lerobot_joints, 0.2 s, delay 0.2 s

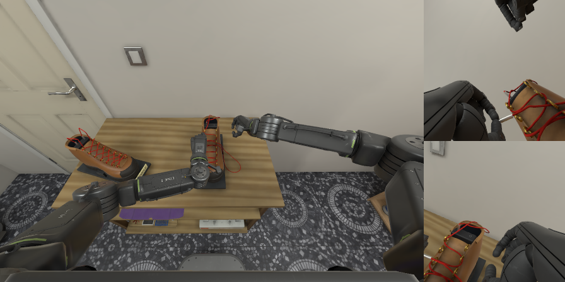R joints 75 45 -95 104 31 -40 93, 582 -87 242, 14 44 -89, 99 0 15, 6, tips 15 26 91, 15 53 92, 5 36 62, -8 33 55, -18 33 50. L joints 42 23 -84 91 -47 -74 94, 585 47 183, 78 13 -61, -62 8 -78, 0, tips 14 -32 91, 16 -44 92, 6 -37 56, -9 -35 50, -18 -34 46. Torso joints 853. Base. Head 0 50. Camera 131 -1 719, 64 0 -77, 0 -100 0
{"right_j1.pos": 74.5, "right_j2.pos": 45.4, "right_j3.pos": -94.5, "right_j4.pos": 104.4, "right_j5.pos": 31.3, "right_j6.pos": -40.3, "right_j7.pos": 93.1, "right_grip.pos": 7, "right_thumb_x.pos": 14.8, "right_thumb_y.pos": 26.4, "right_thumb_z.pos": 90.5, "right_index_x.pos": 15.0, "right_index_y.pos": 53.0, "right_index_z.pos": 92.0, "right_middle_x.pos": 5.0, "right_middle_y.pos": 36.3, "right_middle_z.pos": 62.3, "right_ring_x.pos": -8.0, "right_ring_y.pos": 33.5, "right_ring_z.pos": 55.4, "right_little_x.pos": -18.0, "right_little_y.pos": 33.0, "right_little_z.pos": 50.2, "left_j1.pos": 42.0, "left_j2.pos": 22.9, "left_j3.pos": -83.6, "left_j4.pos": 91.1, "left_j5.pos": -46.9, "left_j6.pos": -73.6, "left_j7.pos": 93.5, "left_grip.pos": 0, "left_thumb_x.pos": 14.5, "left_thumb_y.pos": -32.1, "left_thumb_z.pos": 90.7, "left_index_x.pos": 16.0, "left_index_y.pos": -43.8, "left_index_z.pos": 92.3, "left_middle_x.pos": 5.8, "left_middle_y.pos": -36.8, "left_middle_z.pos": 56.3, "left_ring_x.pos": -8.8, "left_ring_y.pos": -34.9, "left_ring_z.pos": 50.2, "left_little_x.pos": -18.4, "left_little_y.pos": -33.5, "left_little_z.pos": 45.7, "t1.pos": 853.2, "forward.pos": 0.0, "left.pos": 0.0, "turn_left.pos": 0.0, "pan.pos": 0.1, "tilt.pos": 50.1}

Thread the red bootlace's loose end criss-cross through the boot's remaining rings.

{"right_j1.pos": 85.6, "right_j2.pos": 44.6, "right_j3.pos": -99.7, "right_j4.pos": 102.4, "right_j5.pos": 56.0, "right_j6.pos": -38.0, "right_j7.pos": 78.8, "right_grip.pos": 7, "right_thumb_x.pos": 14.8, "right_thumb_y.pos": 26.5, "right_thumb_z.pos": 90.5, "right_index_x.pos": 15.0, "right_index_y.pos": 52.8, "right_index_z.pos": 91.8, "right_middle_x.pos": 4.9, "right_middle_y.pos": 36.4, "right_middle_z.pos": 62.5, "right_ring_x.pos": -8.0, "right_ring_y.pos": 33.4, "right_ring_z.pos": 55.4, "right_little_x.pos": -17.9, "right_little_y.pos": 33.1, "right_little_z.pos": 50.2, "left_j1.pos": 51.0, "left_j2.pos": 37.6, "left_j3.pos": -81.8, "left_j4.pos": 105.1, "left_j5.pos": -27.6, "left_j6.pos": -62.0, "left_j7.pos": 76.9, "left_grip.pos": 0, "left_thumb_x.pos": 14.7, "left_thumb_y.pos": -35.6, "left_thumb_z.pos": 88.8, "left_index_x.pos": 16.6, "left_index_y.pos": -39.4, "left_index_z.pos": 89.6, "left_middle_x.pos": 5.8, "left_middle_y.pos": -36.8, "left_middle_z.pos": 55.9, "left_ring_x.pos": -8.9, "left_ring_y.pos": -35.0, "left_ring_z.pos": 49.9, "left_little_x.pos": -17.7, "left_little_y.pos": -34.0, "left_little_z.pos": 45.5, "t1.pos": 852.9, "forward.pos": -0.1, "left.pos": -0.1, "turn_left.pos": 0.0, "pan.pos": 0.0, "tilt.pos": 50.0}
